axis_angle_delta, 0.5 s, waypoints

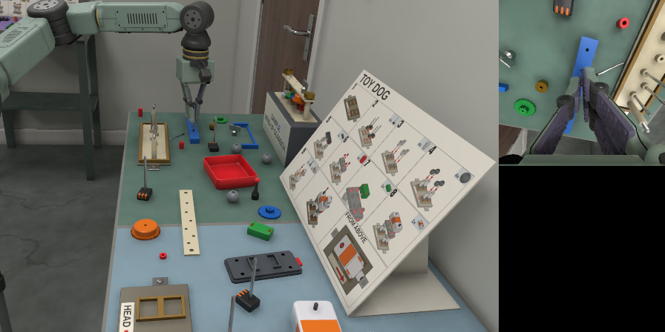R 596 353 61, 0 0 -100, -85 -52 0, 3. Base. Camera 814 -733 497, -5 89 -46, 99 10 10

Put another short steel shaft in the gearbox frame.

position: -6.4 -5.7 5.0; rotation: 0.16 -0.10 0.98 0.6; gripper: 0.0
